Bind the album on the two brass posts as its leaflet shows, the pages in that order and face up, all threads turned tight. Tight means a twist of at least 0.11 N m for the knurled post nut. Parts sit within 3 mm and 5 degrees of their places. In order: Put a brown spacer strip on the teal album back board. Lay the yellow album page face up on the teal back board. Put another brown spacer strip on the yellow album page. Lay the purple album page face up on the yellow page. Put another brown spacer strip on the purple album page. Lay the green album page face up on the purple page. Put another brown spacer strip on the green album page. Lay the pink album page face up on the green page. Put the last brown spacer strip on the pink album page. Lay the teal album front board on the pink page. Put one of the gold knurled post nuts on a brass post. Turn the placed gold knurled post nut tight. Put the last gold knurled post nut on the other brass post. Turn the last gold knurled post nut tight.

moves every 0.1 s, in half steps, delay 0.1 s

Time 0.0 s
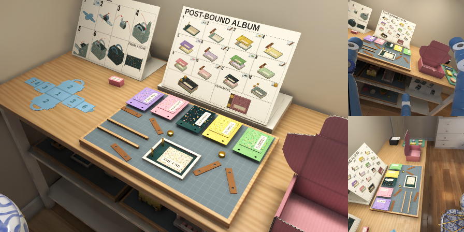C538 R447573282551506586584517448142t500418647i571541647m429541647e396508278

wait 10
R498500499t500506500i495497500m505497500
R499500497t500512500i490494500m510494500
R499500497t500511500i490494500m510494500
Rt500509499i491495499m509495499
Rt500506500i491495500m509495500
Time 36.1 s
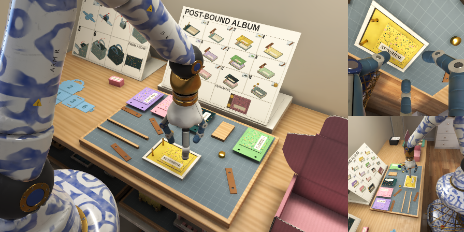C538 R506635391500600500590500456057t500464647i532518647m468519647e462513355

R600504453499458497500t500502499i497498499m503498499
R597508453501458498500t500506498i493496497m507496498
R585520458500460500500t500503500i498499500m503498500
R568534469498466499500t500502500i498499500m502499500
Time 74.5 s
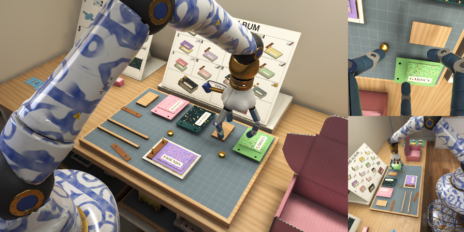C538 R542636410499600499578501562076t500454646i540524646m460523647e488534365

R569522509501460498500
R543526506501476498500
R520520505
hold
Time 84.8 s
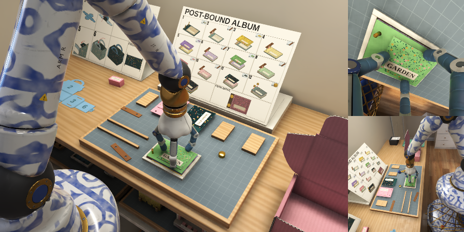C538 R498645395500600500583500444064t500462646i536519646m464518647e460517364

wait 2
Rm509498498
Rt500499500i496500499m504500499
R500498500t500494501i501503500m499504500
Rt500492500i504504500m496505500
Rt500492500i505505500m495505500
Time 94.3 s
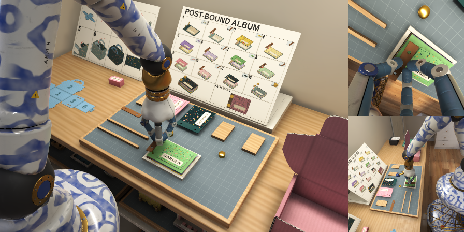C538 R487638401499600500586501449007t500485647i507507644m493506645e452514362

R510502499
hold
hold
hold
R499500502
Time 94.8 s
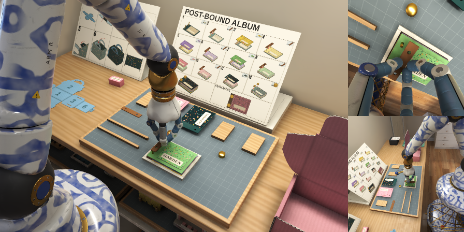C538 R490638401499600500583501445007t500485647i507507644m493506645e453514363

R495500504
R491500504
R490500506502500501500
R491502504
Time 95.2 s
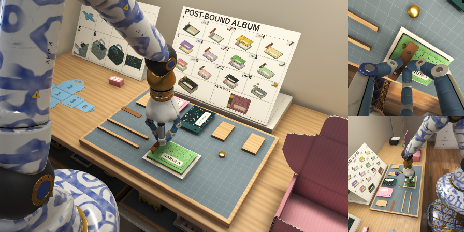C538 R489639402499600500584501445007t500485647i507507644m493506645e453514363

R491502504
R494504503
R496508503501500503500
R500510500
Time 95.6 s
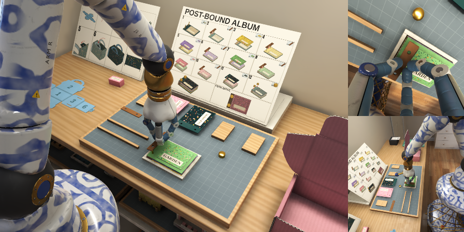C538 R487639403499600501584501445007t500485647i507507644m493506645e452514363

R500510500
R500510500
R500512500
R501512498502500501500
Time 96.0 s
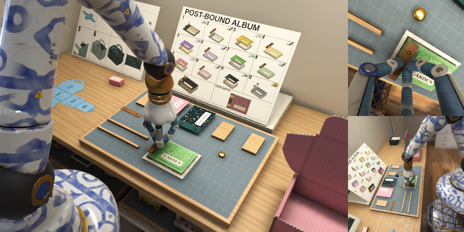C538 R487642403498600501583502445007t500485647i507507644m493506645e454515365

R500510500
R500510500
R500498500
hold
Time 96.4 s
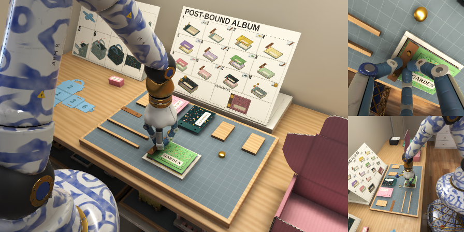C538 R487644403497600502583503445007t500485647i507506644m493506644e455516366

hold
hold
hold
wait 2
R499498502
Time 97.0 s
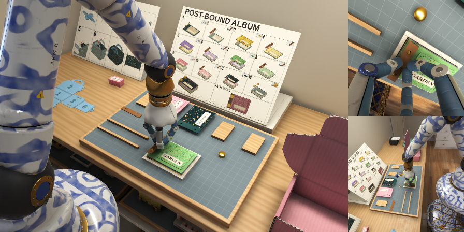C538 R487643403497600502583503445007t500485647i507506644m493506644e455516365

R497496501
hold
R500502500
R500508500
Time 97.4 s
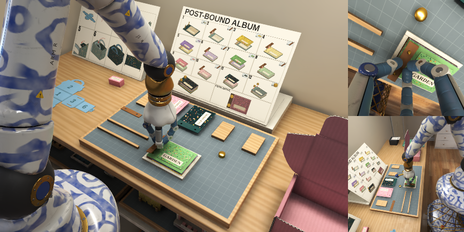C538 R487642403497600502583503445007t500485647i507506644m493506644e454516365

R500510500
R501510498
R500510500
R500510500
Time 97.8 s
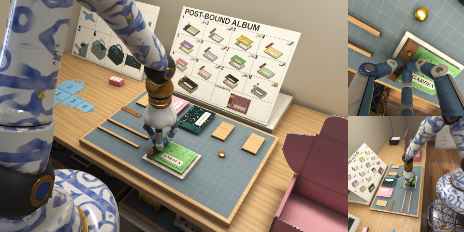C538 R487645403497600502583503445007t500485647i507506644m493506644e455517366

R500508500
R500500500
hold
hold
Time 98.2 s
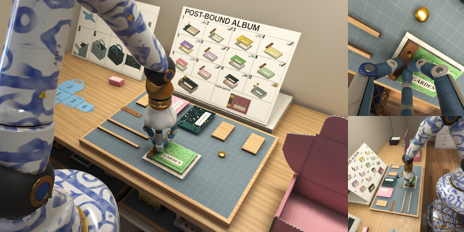C538 R487645403497600502583503445007t500485647i507507644m493507645e456517367

hold
hold
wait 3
Rt500504498i500497499m501497499
R501498498t500494500i510503502m491503502
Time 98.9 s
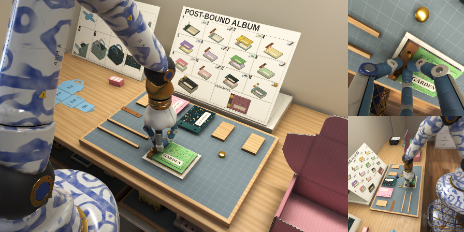C538 R487645403497600502583503445007t500485647i507507644m493507645e455517367

Rt500479501i524512503m476511503
Rt500474500i530516502m469516502
Rt500477499i525514500m474515500
Rt500487499i521513500m478515500
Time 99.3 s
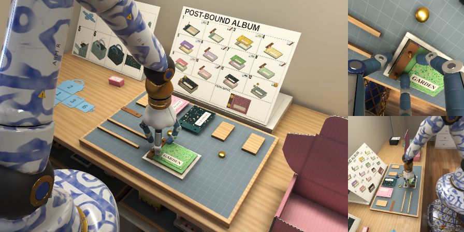C538 R487645403497600502583503445052t500463647i529516647m472515646e455517367

Ri513508499m484511499
Ri503502500m488508499
Ri497499500m493505500
R501500498m503498501
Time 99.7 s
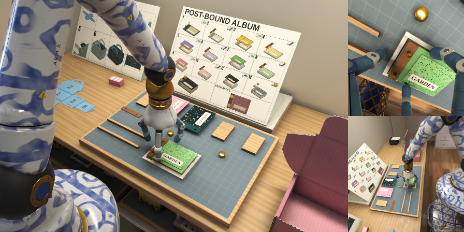C538 R487645403497600502583503445084t500454647i544525646m454527645e455517367

Rm506496501
R503498499m506496501
R503492499i499499500
R501482498m502498500
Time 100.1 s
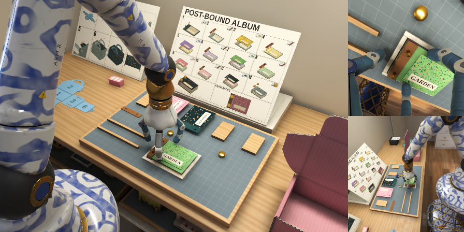C538 R488645403497600502583503445078t500454647i541524646m459524646e456517367

R501470503500494500500m501499500
R501454514498478499500
R504450530498462499500
R506470554498448499500
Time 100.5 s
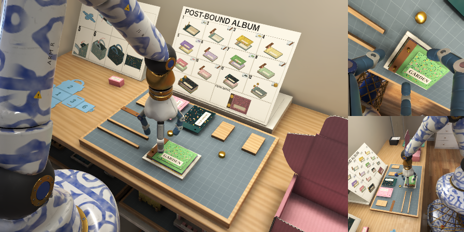C538 R488637405498600501589503454076t500454647i540523646m460523646e453514363

R512492573498440499500
R512502580500436500500
R511502579500436500500
R511502579501436498500
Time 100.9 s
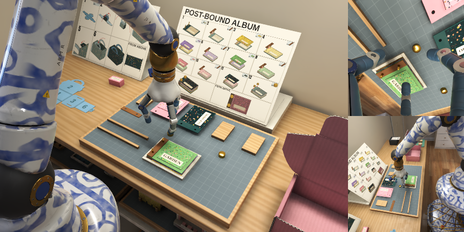C538 R490635420498600499600502498076t500454647i540523646m460523646e456518368

R512504580501438498500
R512504580501438498500
R512504580503436499500
R511504579503436499500
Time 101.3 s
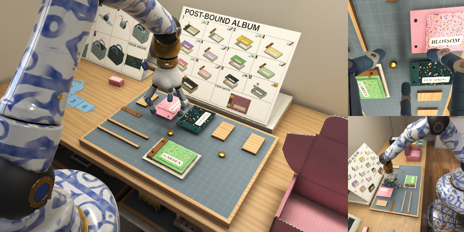C538 R492636439499600498587502549076t500454647i540523646m460523646e462529379

R511506575503440499500
R509514569503444499500
R509522558503454499500
R506524538503472499500
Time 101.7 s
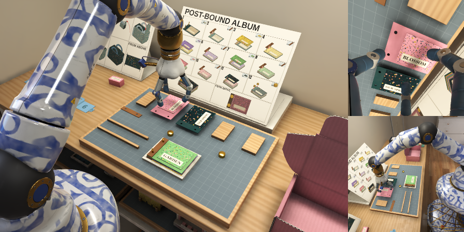C538 R494638452499600499563501577076t500454647i540523646m460523646e466538385

R503520523501488498500
R501512510
hold
R501500498503500499500
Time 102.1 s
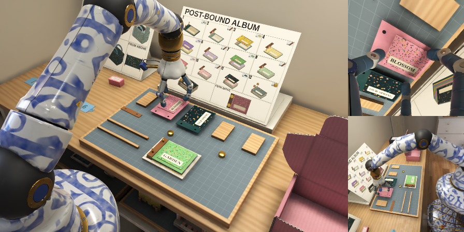C538 R495642457500600499556501583076t500454647i540523646m460523646e467544389

hold
hold
hold
R500504500
R501508503
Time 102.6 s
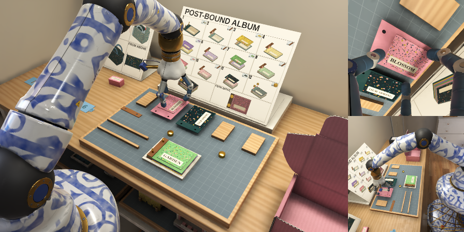C538 R495642457500600500556500583076t500454647i540523646m460523646e467543389

R501512503
R500512500
R501510498500498500500
R501510498
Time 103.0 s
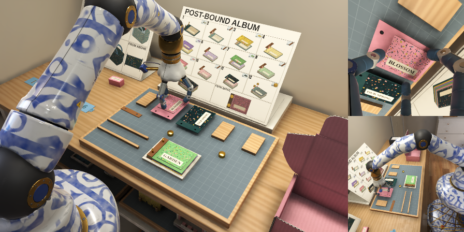C538 R495644457500600500556500583076t500454647i540523646m460523646e467545390

R500512500
R500512500
R500510500
R500508500
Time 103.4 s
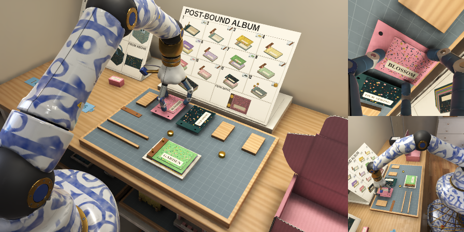C538 R495646457500600500555500584076t500454647i540523646m460523646e468546390

R500506500
R500500500
hold
Ri500500501
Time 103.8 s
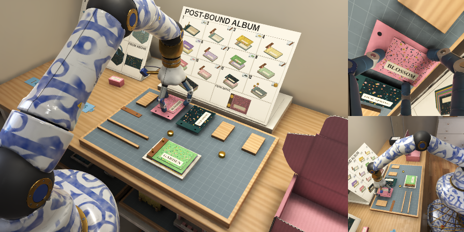C538 R495647457500600500555500584076t500454647i540523646m460523646e468546390

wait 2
Rm501500500
Ri500501500
Rt500505500i495498500m504498500
R500500500
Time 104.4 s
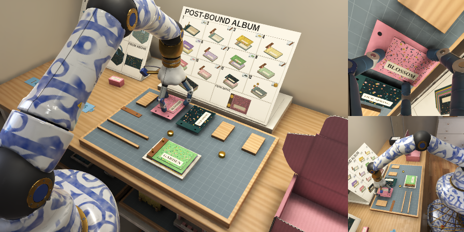C538 R495647457500600500555500584075t500455647i539523647m460523646e468546390

R500498500t500505500m504498500
Rt500499500i495497500m504497500
Rm504497500
Ri495497500m500501500
Rt500503499i496498499m503499499
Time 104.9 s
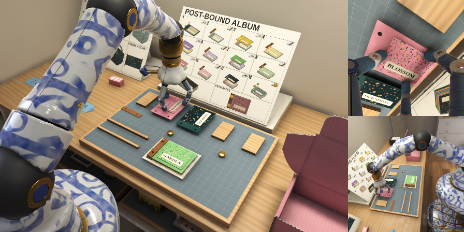C538 R495647457500600500555500584068t500457647i536520647m463520647e468546390

Rt500508499i492496498m508496498
Rt500508499i491495497m510495498
hold
R500498500
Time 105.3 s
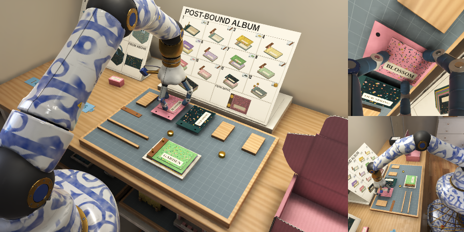C538 R495647457500600500555500583064t500461646i535518647m463520646e468546390

hold
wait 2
R500490500
R499480497500502500500
R501464494502512501500
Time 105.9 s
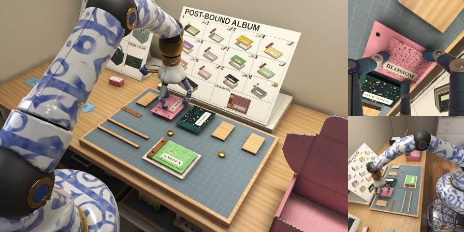C538 R495645457500600500555500583064t500461646i535518646m463520646e468546390

R502454488502524501500
R506456464499538502500
R507468438499550502500
R510482421500558500500
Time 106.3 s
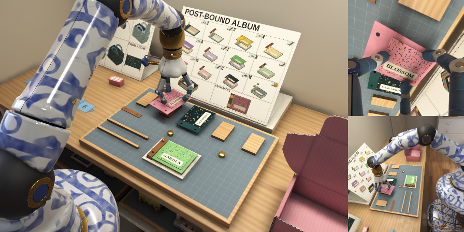C538 R496637452500600500572500570064t500461646i535518646m463520646e466539386

R511494415500560500500
R512502413497560501500
R513504411497560501500
R510504412499558502500
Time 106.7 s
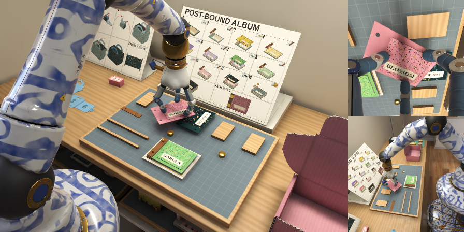C538 R498636433500600500595500531064t500461646i535518646m463519646e463528377

R510502412499558502500
R510502412499560502500
R512504413498560499500
R511504415498558499500
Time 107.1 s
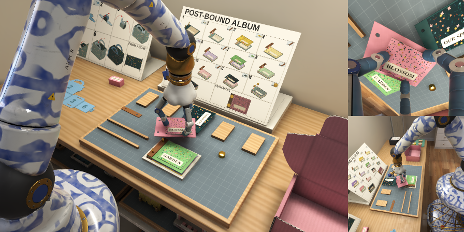C538 R501637415499600501599501487064t500461646i535518646m463519646e461521369

R509502418499554502500
R508502429499546502500
R507502442497538501500
R506502460498524499500
